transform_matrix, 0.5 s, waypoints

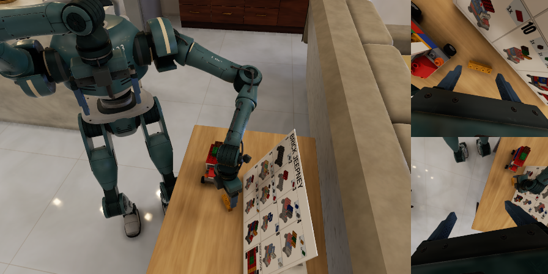R 416 15 505, 0 0 -100, 0 100 0, 110. L 471 296 58, 0 0 -100, 99 12 0, 78. Base. Camera 1013 58 929, -68 21 -70, 32 95 -3
right matrix: -1.000 0.000 0.001 0.416 0.000 1.000 0.000 0.015 -0.001 0.000 -1.000 0.505; gripper: 0.110
left matrix: -0.119 0.993 -0.002 0.471 0.993 0.119 0.003 0.296 0.003 -0.001 -1.000 0.058; gripper: 0.078
base: 0.000 0.000 0.000

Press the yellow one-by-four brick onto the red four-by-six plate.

left matrix: -0.033 0.999 0.003 0.473 0.999 0.033 0.000 0.296 0.000 0.003 -1.000 0.046
